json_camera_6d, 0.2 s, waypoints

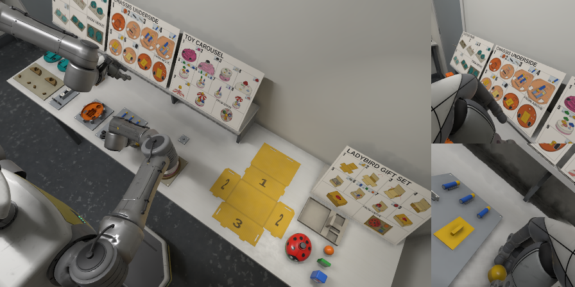R -399 -2 1342, -4 48 88, 49 -76 44, 20, tips 16 33 134, 25 70 135, 7 68 135, -11 44 70. L -337 -265 983, 50 12 86, 49 78 -40, 15, tips 15 -29 134, 16 -73 135, 7 -47 80, -11 -43 71. Base. Camera 2015, 4 -48 -88
{"right": {"position": [-0.399, -0.002, 1.342], "rotation": [-0.873, -0.446, 0.199, 0.486, -0.758, 0.435], "gripper": 0.020, "thumb": [0.016, 0.033, 0.134], "index": [0.025, 0.070, 0.135], "middle": [0.007, 0.068, 0.135], "ring": [-0.011, 0.044, 0.070]}, "left": {"position": [-0.337, -0.265, 0.983], "rotation": [0.716, -0.616, -0.329, 0.488, 0.778, -0.396], "gripper": 0.015, "thumb": [0.015, -0.029, 0.134], "index": [0.016, -0.073, 0.135], "middle": [0.007, -0.047, 0.080], "ring": [-0.011, -0.043, 0.071]}, "base": [0.000, 0.000, 0.000]}

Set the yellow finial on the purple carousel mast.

{"right": {"position": [-0.399, -0.003, 1.341], "rotation": [-0.873, -0.446, 0.199, 0.487, -0.757, 0.436], "gripper": 0.005, "thumb": [0.016, 0.040, 0.132], "index": [0.025, 0.067, 0.134], "middle": [0.007, 0.064, 0.134], "ring": [-0.011, 0.044, 0.068]}, "left": {"position": [-0.337, -0.265, 0.983], "rotation": [0.716, -0.616, -0.328, 0.488, 0.778, -0.396], "gripper": 0.015, "thumb": [0.015, -0.029, 0.134], "index": [0.016, -0.073, 0.135], "middle": [0.007, -0.047, 0.080], "ring": [-0.011, -0.043, 0.071]}, "base": [0.000, 0.000, 0.000]}
